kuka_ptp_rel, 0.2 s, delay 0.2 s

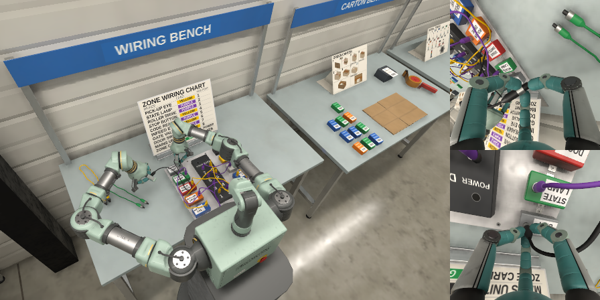R joints 82 6 -77 45 -137 118 105, 616 -56 76, -12 7 -99, 28 96 4, 7, tips 0 -8 144, 14 10 148, -7 6 146. L joints 92 42 -91 91 -95 84 111, 542 141 151, 0 -45 -90, 2 89 -45, 14, tips 0 14 131, 13 -8 131, -13 -8 131. Torso joints 373. Base. Camera -242 334 1332, 49 -40 -77, -54 -84 9

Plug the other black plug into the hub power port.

R: PTP_REL {A1 -0.31, A2 0.09, A3 0.01, A4 0.16, A5 0.00, A6 -0.29, A7 0.19}
R: GRIP(4.7)
L: PTP_REL {A1 0.00, A2 -0.06, A3 -0.01, A4 -0.10, A5 0.01, A6 0.02, A7 -0.05}
L: GRIP(0.2)
